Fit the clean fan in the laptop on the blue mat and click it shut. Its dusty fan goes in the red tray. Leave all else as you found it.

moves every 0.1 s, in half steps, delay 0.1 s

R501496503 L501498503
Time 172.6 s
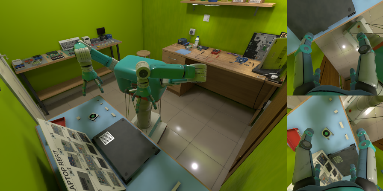C539 R415621419500600500587500451126t500427623i572500623m500572623r428500623e388582485 L495630392500600499413501549126t500573623i573500623m500427623r427500623e564590405

R501492503e492508494 L501492503e501504494
R503478503e481516485 L501480503e498508486
R501464503e479514479 L501464503e497500481
R501452503499500502500e486504478 L501452503e496490485
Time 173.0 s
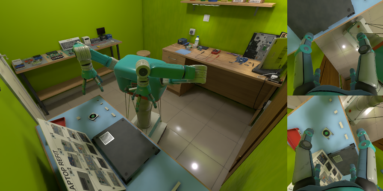C539 R415618419500600500587500451126t500427623i572500623m500572623r428500623e386583483 L495627392500600499413501548126t500573623i573500623m500427623r427500623e564591403

R503444503e496496480 L502444505e493484486
R501444503e501490483 L501446503e491482490
R500454500e501486487 L500454500e494480493
R500458500e502482490 L500458500e494478493
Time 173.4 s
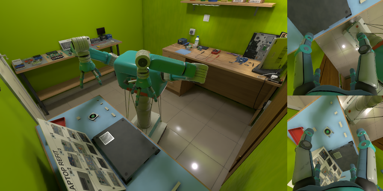C539 R415607419499600500587500451126t500427623i572500623m500572623r428500623e385582479 L495616392500600499412501548126t500573623i573500623m500427623r427500623e562588400

R502456501e502480490 L501456503e496476494
R502456501e503478493 L501456503e495476496
R500458500e503472497 L499458502e494478495
R500462500e502466501 L500462500e493482492
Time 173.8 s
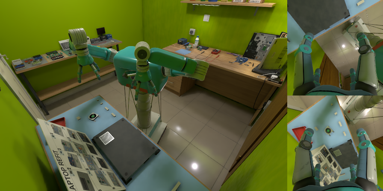C539 R415598419499600500587501451126t500427623i572500623m500572623r428500623e386578476 L495607392500600499412501548126t500573623i573500623m500427623r427500623e561582399

R502470501e498466504 L500470500e495486491
R500486500 Le495500491
R500496500501500498500
hold
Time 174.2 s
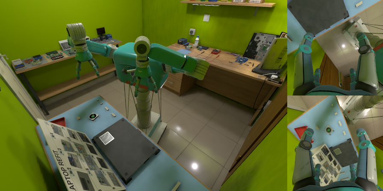C539 R415593419500600500587501451126t500427623i572500623m500572623r428500623e386571477 L495602392500600499412501548126t500573623i573500623m500427623r427500623e559579397

hold
hold
hold
B500500503
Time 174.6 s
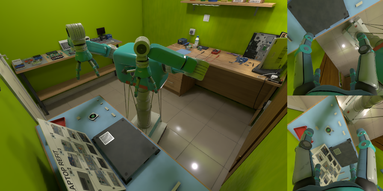C539 R415593419500600501587500451126t500427623i572500623m500572623r428500623e386571477 L495602392500600499412501548126t500573623i573500623m500427623r427500623e559580397

B500500508
B500500517
B500500527
L504496502 B499501534
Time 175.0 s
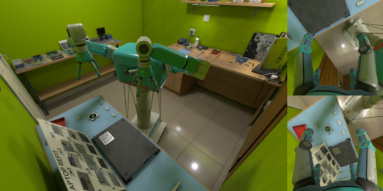C539 R418593417500600501589500454126t500427623i572500623m500572623r428500623e387571475 L498602392500600499411501545126t500573623i573500623m500427623r427500623e561580399

B499503539
R502498501 B500504546
B500505552
B499507557
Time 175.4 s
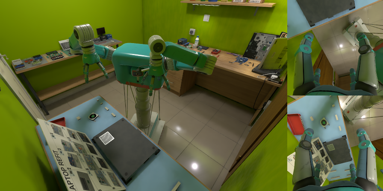C539 R430593409500600501594500466126t500427623i572500623m500572623r428500623e391571463 L513602395501600499406501534126t500573623i573500623m500427623r427500623e574580409

L502496501 B499509563
R500496500 B499512568
L502498501 B500514573
R503498499 B501516577
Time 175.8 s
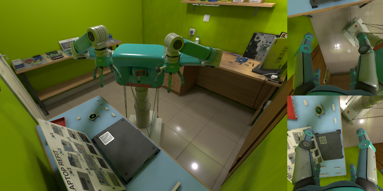C539 R449593401500600501599500485126t500427623i572500623m500572623r428500623e400571447 L533602403501600499401501515126t500573623i573500623m500427623r427500623e590580427

B501519577
B501522575
B501525574
B501527573
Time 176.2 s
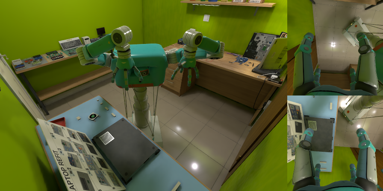C539 R477593394500600501599500510126t500427623i572500623m500572623r428500623e418571427 L557602418501600499401501489126t500573623i573500623m500427623r427500623e606580455

B501530570
B500533570
B500536565
B500540560
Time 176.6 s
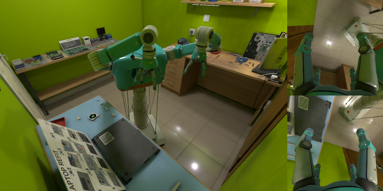C539 R505593393500600501594500534126t500427623i572500623m500572623r428500623e439571411 L576602436501600499406501465126t500573623i573500623m500427623r427500623e614580485

B500542555
B499545545
B499548539
B498551536
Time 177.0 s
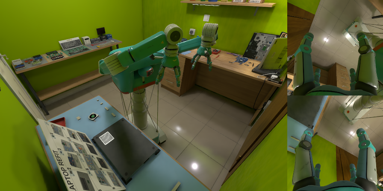C539 R526593397499600500585500552126t500427623i572500623m500572623r428500623e462571400 L589602453501600500415501448126t500573623i573500623m500427623r427500623e616580512

B498553529
B498555524
B497557517
R500498500 B496559507
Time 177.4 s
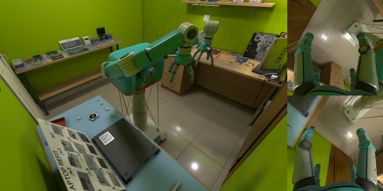C539 R544593403499600500576500566126t500427623i572500623m500572623r428500623e479571396 L596602469501600500425501434126t500573623i573500623m500427623r427500623e613580530

L496496498 B496559508
B495559511
B496560504
B501560507
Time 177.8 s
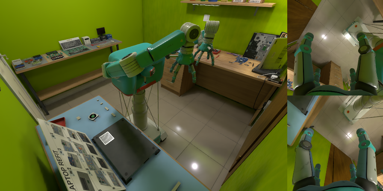C539 R544593403499600500575500566126t500427623i572500623m500572623r428500623e481571395 L597602468501600500425501434126t500573623i573500623m500427623r427500623e613580532

B512560509
B526560486
R503502488 B536559479
R498500490 B544558478
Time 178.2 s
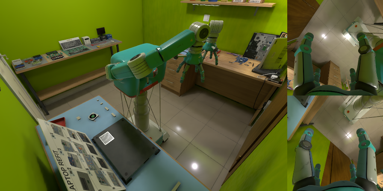C539 R556593400499600500572500570126t500427623i572500623m500572623r428500623e491571390 L605602468501600500429501430126t500573623i573500623m500427623r427500623e616580533

B552557478
B559556477
L500500496 B563555477
B564554477
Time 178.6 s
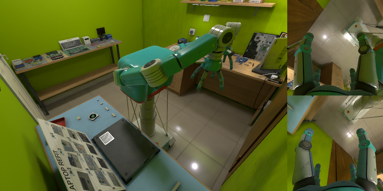C539 R573593382500600500572500570126t500427623i572500623m500572623r428500623e507571374 L621602451501600500429501430126t500573623i573500623m500427623r427500623e632580517

B563553477
R496496505 B560552476
B556551476
B549550476
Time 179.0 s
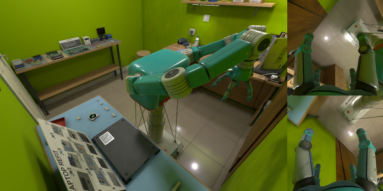C539 R592593363499600500571500570126t500427623i572500623m500572623r428500623e526571354 L640602432501600500429501430126t500573623i573500623m500427623r427500623e651580497

B540549476
B528549476
B518549475
hold
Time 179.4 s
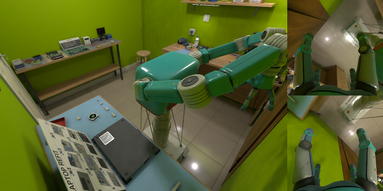C539 R602593353499600501571500570126t500427623i572500623m500572623r428500623e538571342 L651602421501600500429501430126t500573623i573500623m500427623r427500623e664580485

B501549469
L494496499500502500500 B498547477
B498544492
B498544480
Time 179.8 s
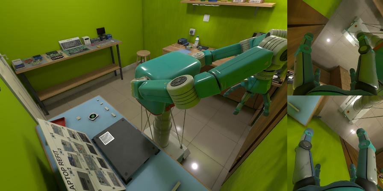C539 R594593347500600501577500563126t500427623i572500623m500572623r428500623e530571342 L648602411501600500423501437126t500573623i573500623m500427623r427500623e668580473

L500498500 B498544460
R490496493 B497542453
B496540450
B495538441
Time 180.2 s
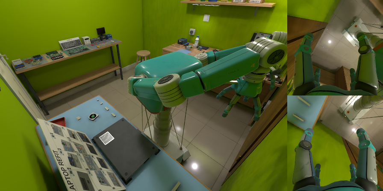C539 R581593342500600500585500553126t500427623i572500623m500572623r428500623e519572344 L643602399501600500415501447126t500573623i573500623m500427623r427500623e670580460

R496498498 L496498498 B494536439
B494533436
L500498500 B493530434
B493527430
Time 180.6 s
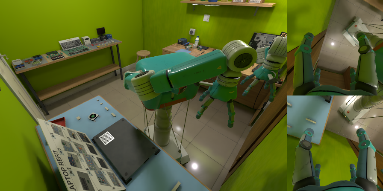C539 R558593337500600501594500534126t500427623i572500623m500572623r428500623e498572352 L630602379501600499406501466126t500573623i573500623m500427623r427500623e670580435

B493524432
B494520431
B495517430
R498498499 L498498499 B495515429
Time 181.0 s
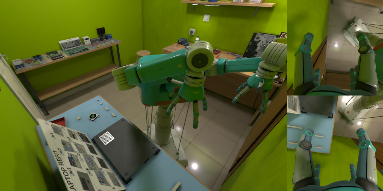C539 R532593339500600501599500512126t500427623i572500623m500572623r428500623e477572366 L613602363501600499401501489126t500573623i573500623m500427623r427500623e663580407

B496512430
B497509435
B498506437
B498504442
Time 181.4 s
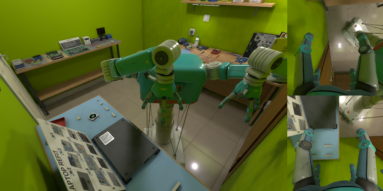C539 R510593344500600501600500491126t500427623i572500623m500572623r428500623e461572383 L593602351500600499400501509126t500573623i573500623m500427623r427500623e652580384

B499502448
B500500458
B500498466
L502498501 B500497473
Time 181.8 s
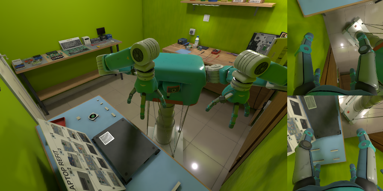C539 R496593350500600501597500477126t500427623i572500623m500572623r428500623e453572396 L579602345500600499403501523126t500573623i573500623m500427623r427500623e641580369

R501496503 B501496483
L505496504
R504496502
hold
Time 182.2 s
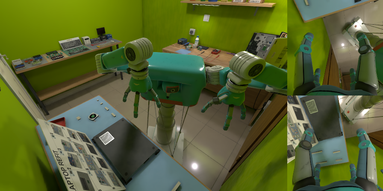C539 R492593351500600501596500473126t500427623i572500623m500572623r428500623e450571401 L575602344500600499404501527126t500573623i573500623m500427623r427500623e637580364

hold
L499498502
hold
R501498503
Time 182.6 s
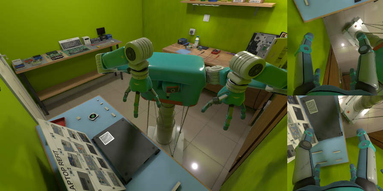C539 R492593351500600501596500473126t500427623i572500623m500572623r428500623e450571401 L575602344500600499404501527126t500573623i573500623m500427623r427500623e637580364

hold
hold
hold
B500500500
